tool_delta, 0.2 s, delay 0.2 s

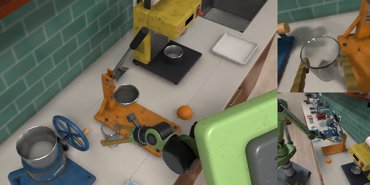R -120 1074 710, -71 58 40, 49 0 87, 73. Camera 1140, -1 76 65, 100 1 0

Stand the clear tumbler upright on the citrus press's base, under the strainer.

R515500489500500500492
